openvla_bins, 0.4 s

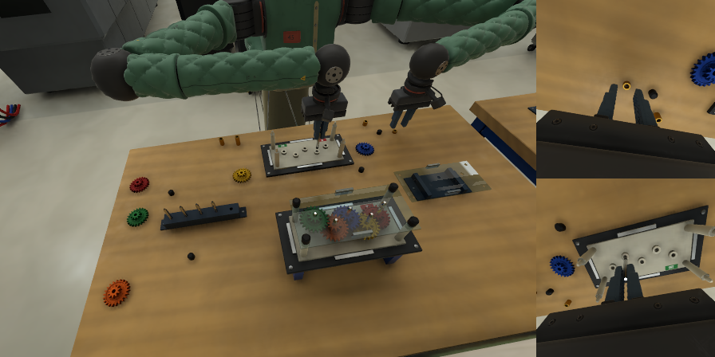R 152 -131 716, 5 61 79, -99 15 -5, 7. L 439 -185 808, 5 61 79, -99 15 -5, 28. Camera 587, -5 -61 -79

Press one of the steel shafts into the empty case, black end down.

129 132 133 128 128 128 0 128 128 128 128 128 128 65
